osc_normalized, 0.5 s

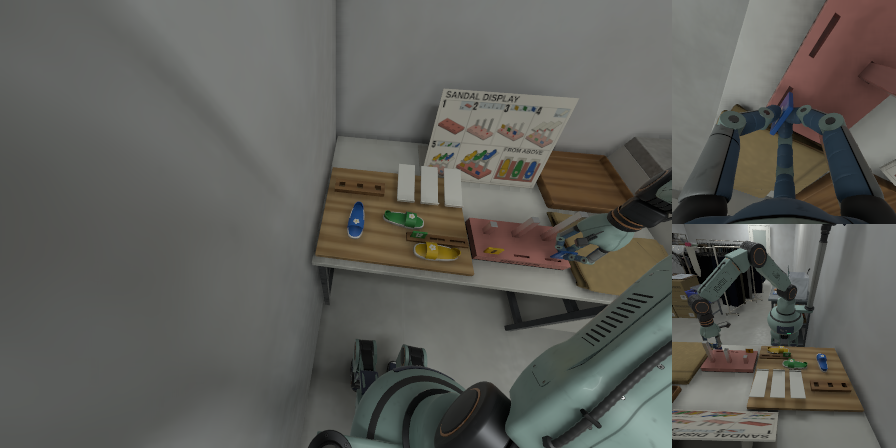R 386 -399 879, -6 -1 -100, 100 -1 -6, 2, tips 0 -12 146, 6 5 144, -5 5 144. Base. Camera 42 219 1465, 52 7 -85, 13 -99 0

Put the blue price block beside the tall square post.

[-0.002, -0.006, -0.046, 0.000, 0.000, 0.000, 1.00, 0.000, 0.000, 0.000, 0.000, 0.000, 0.000, 0.000, 0.000, 0.000, 0.000, 0.000, 0.000]
